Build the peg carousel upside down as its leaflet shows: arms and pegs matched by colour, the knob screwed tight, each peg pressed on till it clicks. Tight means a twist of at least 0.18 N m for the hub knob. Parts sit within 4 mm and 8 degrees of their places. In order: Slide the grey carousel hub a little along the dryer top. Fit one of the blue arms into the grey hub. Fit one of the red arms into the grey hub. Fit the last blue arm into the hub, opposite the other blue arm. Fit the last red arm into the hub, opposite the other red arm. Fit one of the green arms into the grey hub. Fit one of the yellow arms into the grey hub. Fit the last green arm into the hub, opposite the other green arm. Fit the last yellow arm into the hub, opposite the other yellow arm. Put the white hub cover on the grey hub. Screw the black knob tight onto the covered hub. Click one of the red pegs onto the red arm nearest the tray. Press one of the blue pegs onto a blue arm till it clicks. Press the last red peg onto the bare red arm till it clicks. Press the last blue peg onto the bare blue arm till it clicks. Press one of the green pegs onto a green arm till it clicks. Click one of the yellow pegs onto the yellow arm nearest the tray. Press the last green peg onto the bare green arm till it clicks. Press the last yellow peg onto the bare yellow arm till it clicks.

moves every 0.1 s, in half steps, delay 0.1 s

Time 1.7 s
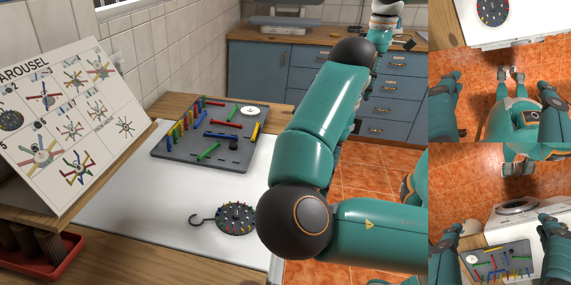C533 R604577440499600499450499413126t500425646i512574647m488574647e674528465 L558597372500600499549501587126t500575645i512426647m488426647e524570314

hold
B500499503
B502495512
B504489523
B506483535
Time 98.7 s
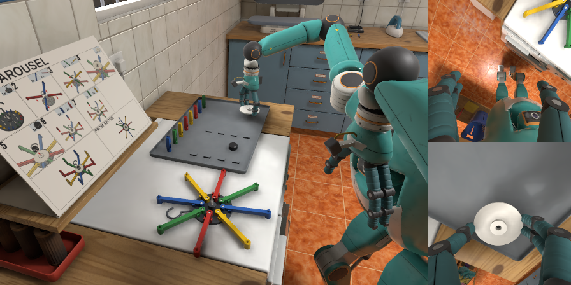C533 R539637528500600500469500595076t500450645i512543647m488543646e611560536 L566597356501600500475501597126t500575645i512426647m488426647e581570290

R469498383500484500500i500493500e436512505
R469498383500484500500m500491500
R467498382500484500500t500510500i500494500
R467498382500482500500
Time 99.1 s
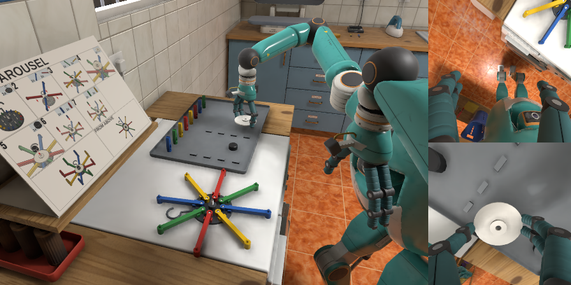C533 R531636502500600501458499591076t500450645i512543647m488543647e597563537 L566597356501600500475501597126t500575645i512426647m488426647e581570290

R467498382498482501500
R467498382498482501500
R467498382500480500500
R467498381500480500500
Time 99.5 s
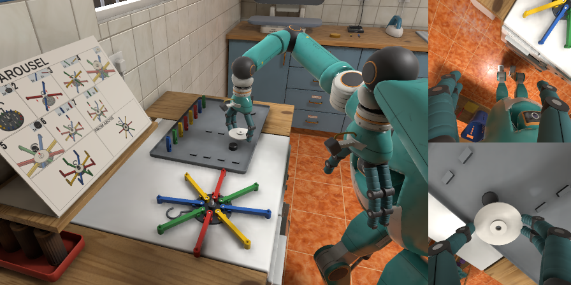C533 R524636476500600500445500584076t500450645i512543647m488543647e575568533 L566597356501600500475501597126t500575645i512426647m488426647e581570290

R467496382499480502500e396522435
R467496382499480502500e401520424
R467496382499482502500e408522416
R469500381498484499500e415522405
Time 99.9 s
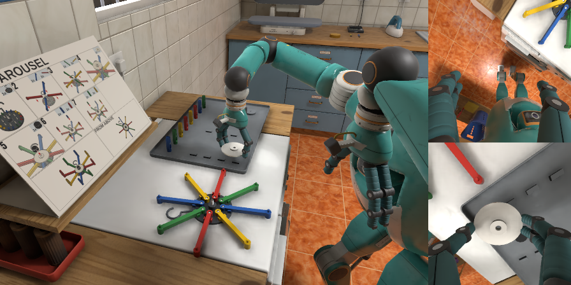C533 R516635450500600501433499574076t500450645i512543647m488543647e551574519 L566597356501600499475501597126t500575645i512426647m488426647e581570290

R467498381498484501500e427516400
R469498383499484502500e436512395
R470496387499484502500
R473500397500486500500
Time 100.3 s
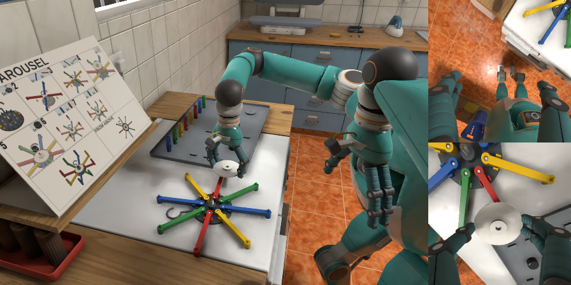C533 R509635424499600501424499565076t500450645i512543647m488543647e534578497 L566597356501600499475501597126t500575645i512426647m488426647e581570290

R477502412500490500500t500511500i500492500m500490499
R483504435498494501500
R488508455
R493506479499498502500
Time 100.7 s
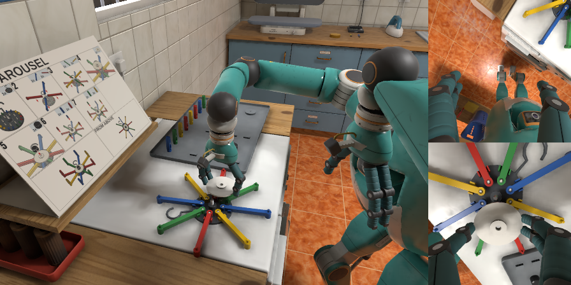C533 R504635406500600500420500560076t500450645i512543647m488543647e527580478 L566597356501600500475501597126t500575645i512426647m488426647e581570290

hold
R500500500
hold
hold
R493500490501500498500
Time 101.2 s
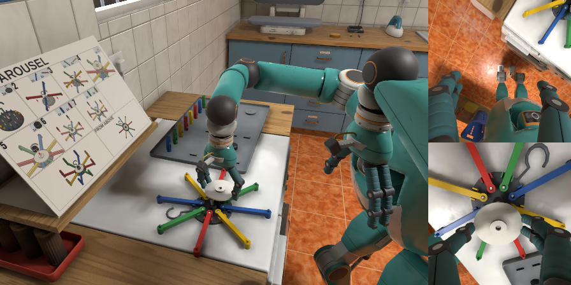C533 R504636404499600500420499560076t500450645i512543647m488543647e526581475 L566597356501600500475501597126t500575645i512426647m488426647e582570290

R483500479503500497500
R479500471505502497500
R480500474505502497500
R485502481
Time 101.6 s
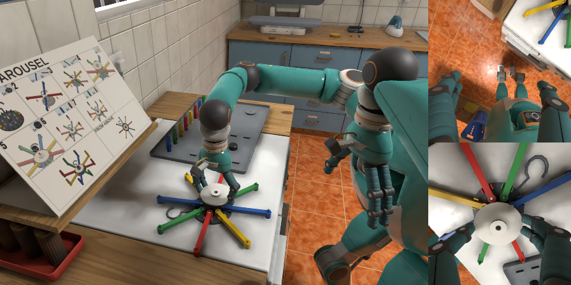C533 R500636400501600503420499560076t500450645i512543647m488543647e526581469 L566597356501600500475501597126t500575645i512426647m488426647e582570290

R489506487502500501500
R493510494
R499514498
R500516500
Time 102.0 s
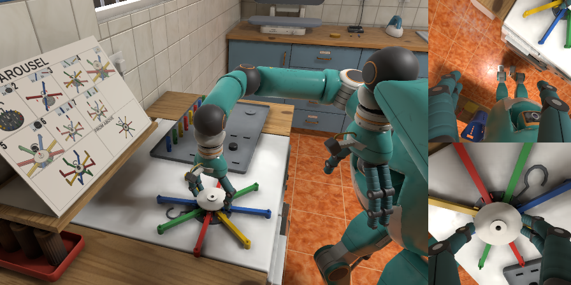C533 R498638398501600504420499560076t500450645i512543647m488543647e525582464 L566597356501600500475501597126t500575645i512426647m488426647e582570290

R500514500
R500512500503500503500
R501510498506500508500
hold
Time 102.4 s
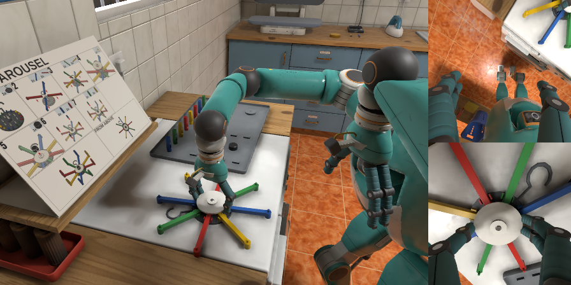C533 R498641398500600506420496560076t500450645i512543647m488543647e525583463 L566597356501600500475501597126t500575645i512426647m488426647e582570290

hold
hold
Rt500505501i500497500m500496500
Rt500501500i500500501m500500501
R500500500t500499500i500502500m500502500
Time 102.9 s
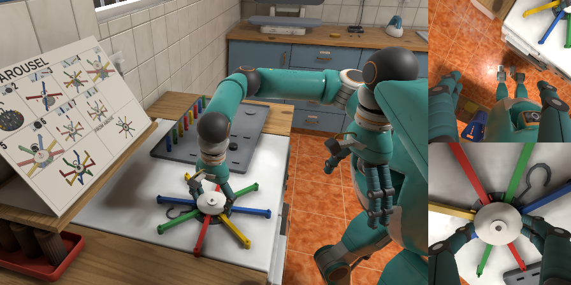C533 R498641397498600507420494560077t500449646i512543647m488543647e525583463 L566597356501600500475501597126t500575645i512426647m488426647e582570290

R500496500t500497500i500503500m500503500
R499486502t500496500i500504500m500503500
R499474502t500493500i500509500m500509500
R500472500t500496500i500510500m500509500
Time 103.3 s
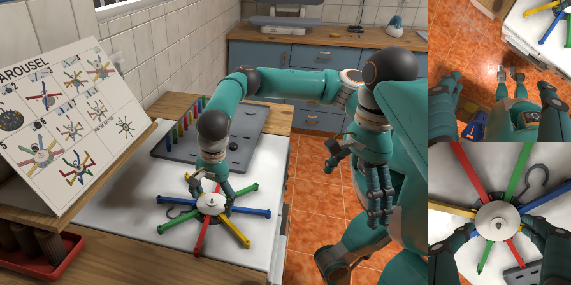C533 R498639398498600507420494560084t500446646i512547647m488547647e525582463 L566597356501600500475501597126t500575645i512426647m488426647e582570290

R500476500
R500486500
hold
hold
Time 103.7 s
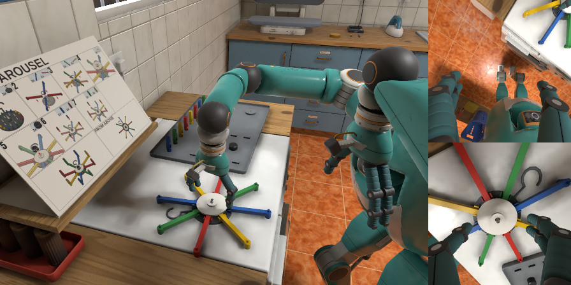C533 R498635398498600507420494560095t500443646i512555647m488555647e525580463 L566597356501600500475501597126t500575645i512426647m488426647e582570290

hold
R508500529500498500500t500506500i500497500m500497500
R517500565500496500500t500514500i500489500m500489500
R523498594498496499500
R526498605497494497500i500489500m500489500e524492613
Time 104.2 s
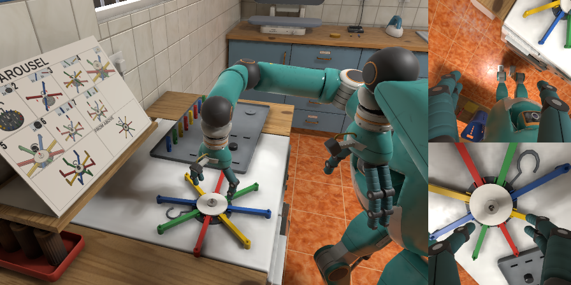C533 R501635407498600506419494559081t500451646i512550647m488549647e526580470 L566597356501600500475500597126t500575645i512426647m488426647e582570290

R530498615497494497500i500489500m500490500e535490618
R531500619499492498500t500502500i500496500m500496500e547490619
R531498619499492498500t500504500i500495500m500495500e557488614
R531498619497492497500t500499500i500496500m500496500e569486609
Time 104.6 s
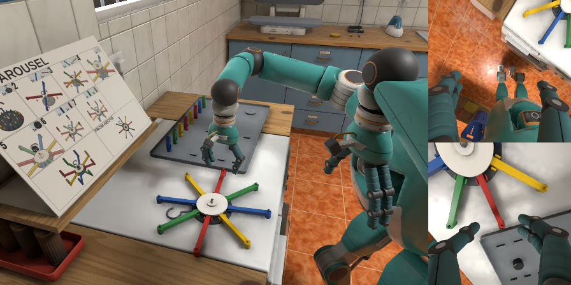C533 R508634432498600504416496554066t500457646i512540647m488540647e534578496 L566597356501600500475500597126t500575645i512426647m488426647e581570290

R531500617497492497500t500508499i500489498m500489498e577486601
R531500617499494498500t500503499i500498499m500498499e586484593
R528500606499494498500t500513499i500493499m500493499e584480576
R522502590499496498500t500500501i500504501m500505501
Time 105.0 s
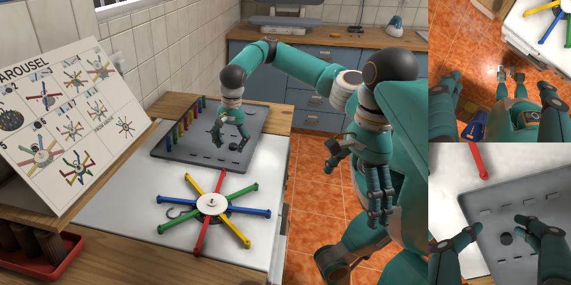C533 R515634458499600501413499550054t500462645i512533646m488533646e551574519 L566597356501600500475500597126t500575645i512426647m488426647e582570290

R517512565499498498500t500498501
R511518541
R505512520t500498500m500502500
R500504506
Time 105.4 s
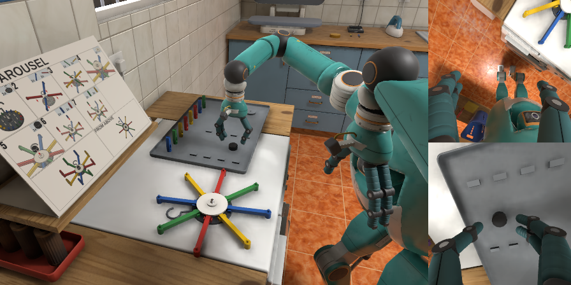C533 R518636471500600500413500549057t500462646i512536647m488537647e564571528 L566597356501600500475500597126t500575645i512426647m488426647e582570290

hold
hold
hold
R501514496500498500500t500509500i500491500m500492500
R502528494t500512500i500488500m500488500
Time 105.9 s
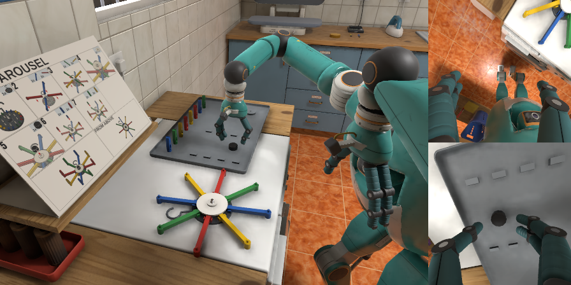C533 R518637471500600500413500549057t500462646i512536647m488537647e564571528 L566597356501600500475501597126t500575645i512426647m488426647e582570290

R501530496t500512500i500488500m500488500
R502522499t500512500i500488500m500488500
R500514500t500504499i500496499m500497499
R500508500t500512496i500490497m500491497
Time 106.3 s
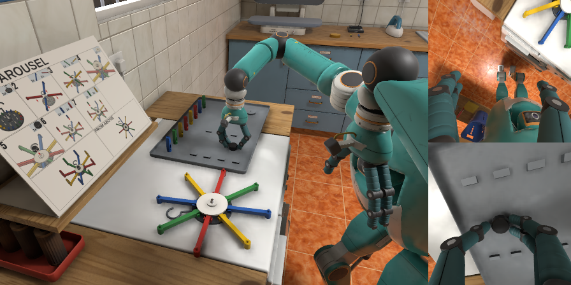C533 R519643470500600500412500548029t500477646i512522647m488523647e563573528 L566597356501600500475501597126t500575645i512426647m488426647e582570290

R500504500t500503499i500498499m500498499
R500502500t500509497i500493498m500493498
Rt500517494i500487496m500487496
Rt500524490i500482494m500482494
Rt500522491
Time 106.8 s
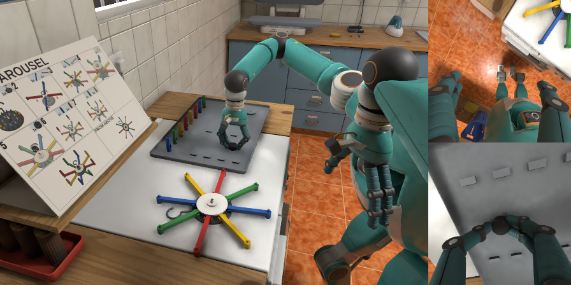C533 R518643470500600500412500548022t500480644i512519646m488521646e563573528 L566597356501600500475501597126t500575645i512426647m488426647e582570290

Rt500520492i500484495m500484495
Rt500518492i500485495m500485495
Rt500517493i500486495m500486496
Rt500516494i500487496m500487496
Rt500515494
Rt500514494i500488496m500488496
hold
R499498498t500514495i500489496m500489497
R493476490500492500500
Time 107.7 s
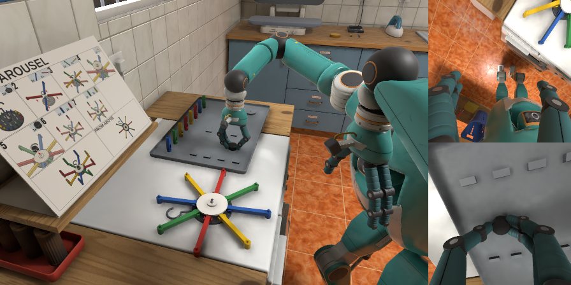C533 R518643470500600500412500548022t500481645i512519646m488520646e563573528 L566597356501600500475501597126t500575645i512426647m488426647e582570290

R484456475500480500500
R470454452500456500500
R459464432500432500500
R452470426502418501500t500513495e430512440
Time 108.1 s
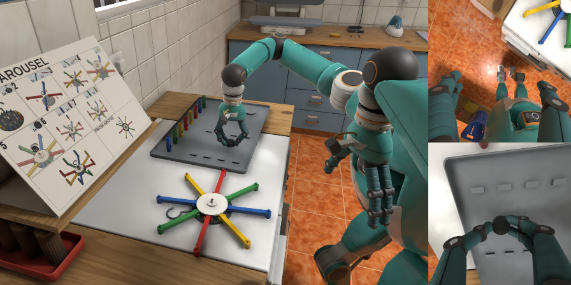C533 R515636464500600500405500532022t500481645i512519646m488520646e558574525 L566597356501600500475501597126t500575645i512426647m488426647e582570290

R454474427502416501500e436506438
R458478430501422498500i500490497e443508438
R460480435501428498500e449508438
R465482446500446500500
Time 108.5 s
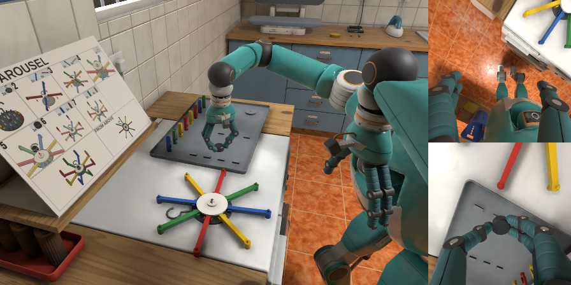C533 R505630448500600500404500471022t500481645i512519646m488520646e543576511 L566597356501600500475501597126t500575645i512426647m488426647e581570290

R476488460499466502500
R488494478499482502500
R495498495
hold
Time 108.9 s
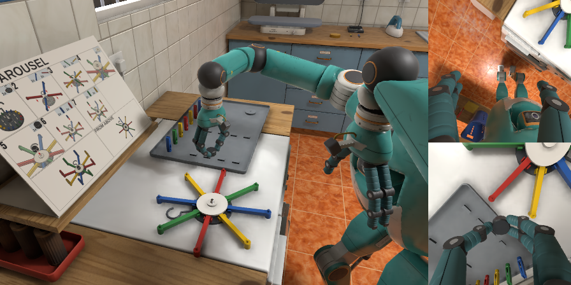C533 R499627439500600500417500444022t500481645i512519646m488520646e537577502 L566597356501600500475501597126t500575645i512426647m488426647e581570290

hold
B500500501
B500500510
B501500527
B502500544
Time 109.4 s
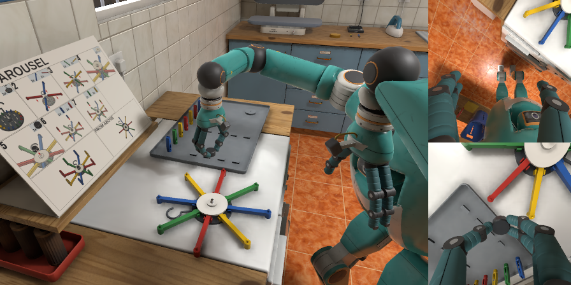C533 R499627438500600500418500443022t500481645i512519646m488520646e536577501 L566597355501600500474501596126t500575645i512426647m488426647e583570289

B502499556
B502499560
B502500558
B501500550
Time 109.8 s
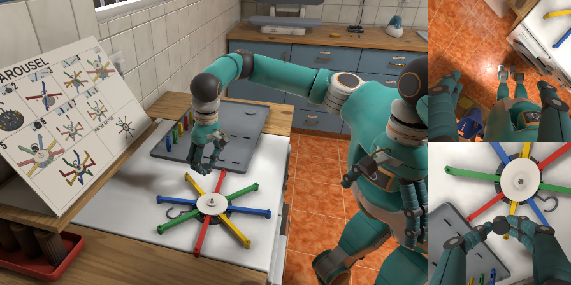C533 R495627415500600500427500431022t500481645i512519646m488520646e522577483 L575597344501600500459500591126t500575645i512426647m488426647e602570282

B501500535
B501500517
hold
hold
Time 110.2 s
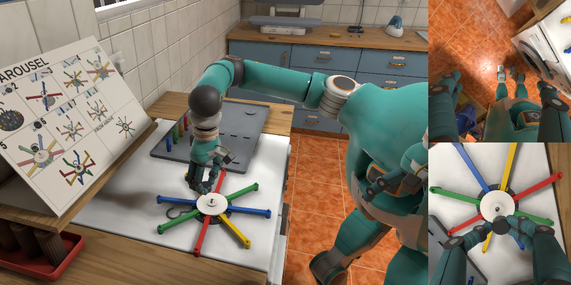C533 R495627398500600500436500423022t500481645i512519646m488520646e514577469 L582597337501600500449500586126t500575645i512426647m488426647e616570278

hold
hold
hold
R501518506498502499500
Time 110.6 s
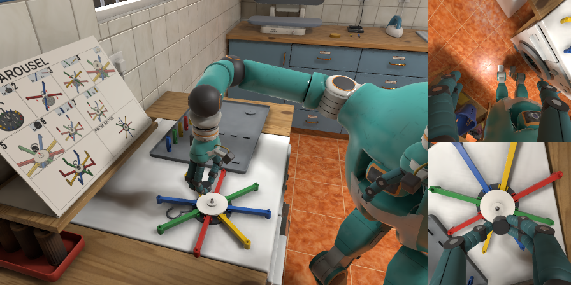C533 R495627399500600500435500424022t500481645i512519646m488520646e514577470 L582597337501600500449501586126t500575645i512426647m488426647e615570278

R503532511
R502524508499502497500
hold
hold
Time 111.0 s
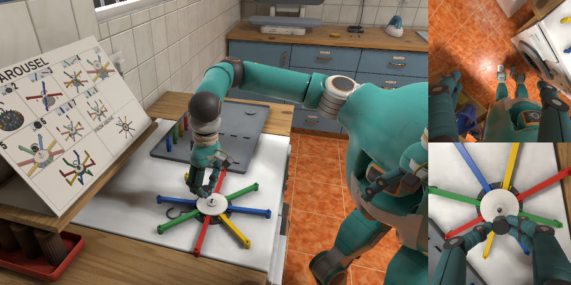C533 R495632400501600499434500425022t500481645i512519646m488520646e515579472 L582597337501600500449501586126t500575645i512426647m488426647e615570278

hold
hold
R508500495499488502500
R514502492498476503500
R515502491499474502500
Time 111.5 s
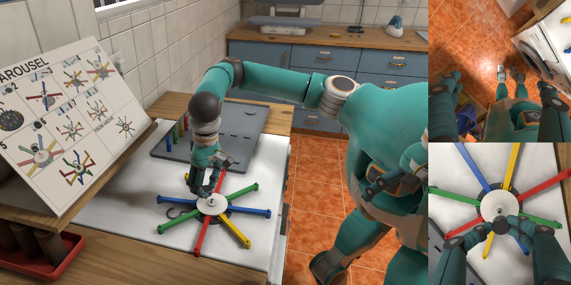C533 R496632400501600499437499422022t500481645i512519646m488520646e515579472 L582597337501600500449501586126t500575645i512426647m488426647e615570278

R514504492497474501500
R510508495497476501500
R507512497499480502500
R504512498499488502500
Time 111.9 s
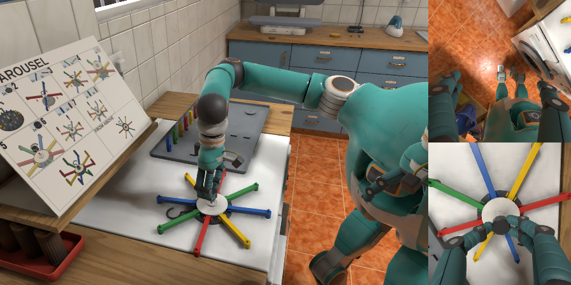C533 R499633398500600497453497412022t500481645i512519646m488520646e515579472 L582597337501600500449501586126t500575645i512426647m488426647e615570278

R501510498
R500508500
R500506500
R500504500t500512496
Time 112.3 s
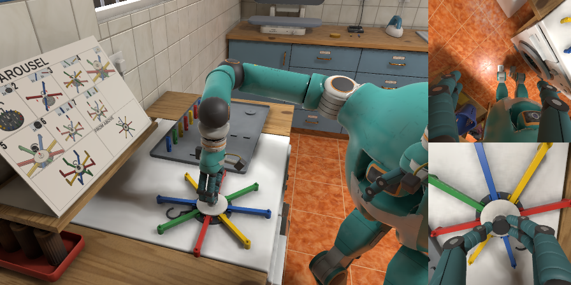C533 R499635398499600497458497409022t500481645i512519646m488520646e515580472 L582597337501600500449501586126t500575645i512426647m488426647e615570278

hold
hold
hold
R500502500504512498500t500511496i500491497m500491497
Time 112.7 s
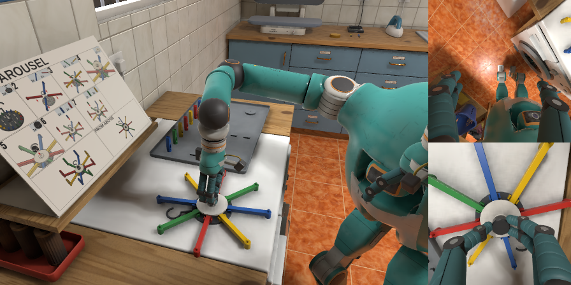C533 R499636398499600497458497409022t500480645i512519646m488520646e514581472 L582597337501600500449501586126t500575645i512426647m488426647e615570278

R500506500507532497500
R501506498506566499500t500510496i500492497
R501504498502598501500t500510497m500492498e500490493
R501506498499610502500
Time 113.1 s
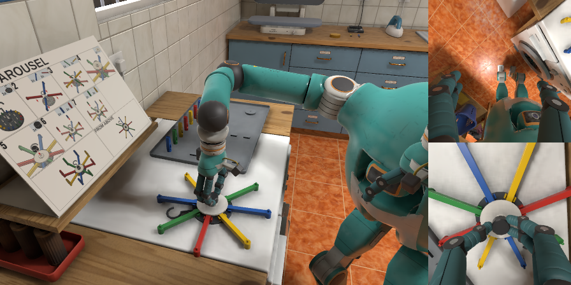C533 R499636398500600500436500424022t500480645i512519646m488520646e514581470 L582597337501600500449501586126t500575645i512426647m488426647e615570278

R500506500499614502500
R500504500500614500500
R500504500498614499500
R500504500498614499500e500496500
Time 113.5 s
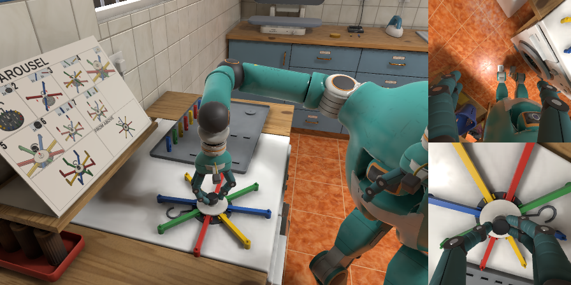C533 R499637397500600500400500498022t500480645i512519646m488520646e514580470 L582597337501600500449500586126t500575645i512426647m488426647e616570278

R500504500500614500500
R502504501500614500500
R502504501499614502500e502490501
R500504500499614502500
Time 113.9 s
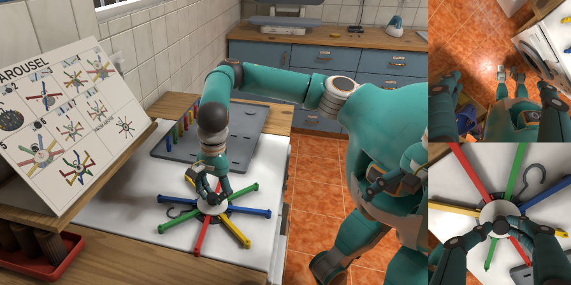C533 R499637397500600500433500575022t500480645i512519646m488520646e514579470 L582597337501600500449501586126t500575645i512426647m488426647e615570278

R500504500500614500500
R500506500500616500500
R500504500500612500500
R500504500500614500500e500492500
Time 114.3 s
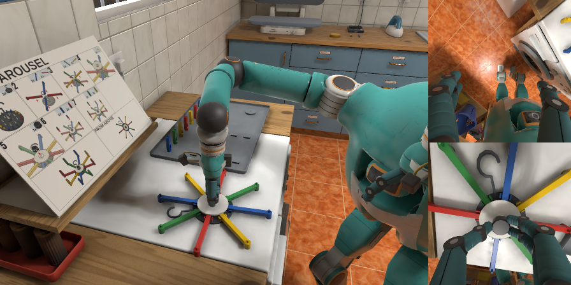C533 R499637397500600500514500599022t500480645i512519646m488520646e514578469 L582597337501600500449501586126t500575645i512426647m488426647e616570278

R500504500499614502500
R500504500499612502500
R500506500500614500500
R500506500500614500500e500494500
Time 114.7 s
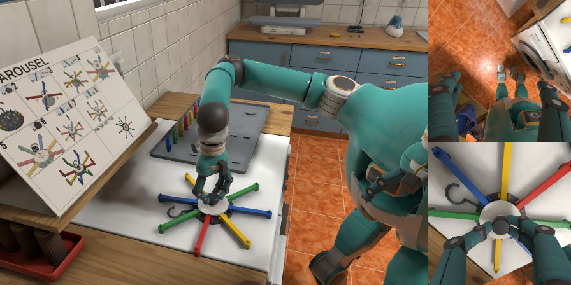C533 R499637397500600500584500554022t500480645i512519646m488520646e514577470 L582597337501600500449501586126t500575645i512426647m488426647e615570278

R500504500499614502500
R500504500499614502500
R499506502500614500500i500493498
R500504500500614500500e502492501 Le499500502
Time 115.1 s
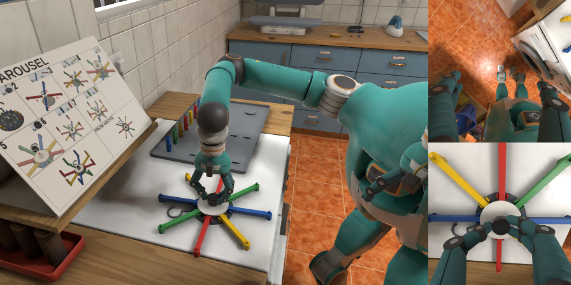C533 R499637397500600500596500470022t500480645i512519646m488520646e515575470 L582597337501600500449501586126t500575645i512426647m488426647e616570278

R500504500499612502500
R500504500499614502500
R499504502499608502500
R499504502500566500500
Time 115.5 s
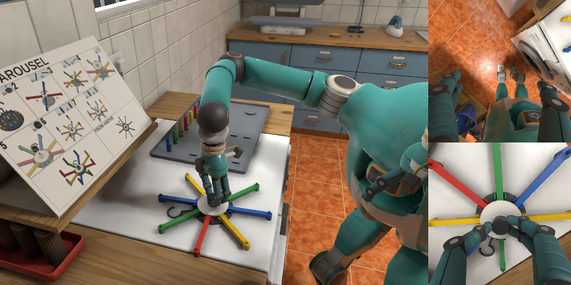C533 R499637398500600500539500408022t500480645i512519646m488520646e515574470 L582597337501600500449501586126t500575645i512426647m488426647e616570278

R497504501500522500500
hold
hold
Rt500507497i500495499m500494498
R500502500500496500500t500502499i500498499m500498499
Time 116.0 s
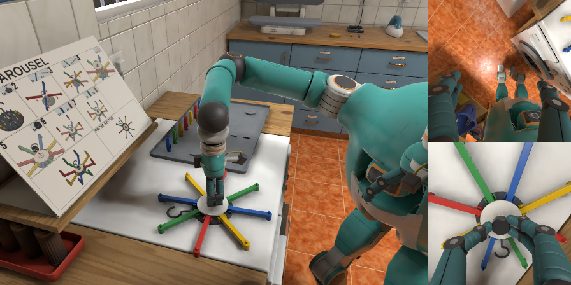C533 R499637398500600500511500401022t500480645i512519646m488520646e515574470 L582597337501600500449501586126t500575645i512426647m488426647e616570278

R500502500500482500500t500499500i500501500m500501500
R498500499500460500500t500498500i500502500m500502500
R498498499501428498500t500497500i500503500m500504500e501494498
R498498499501398498500t500497500i500504500m500504500
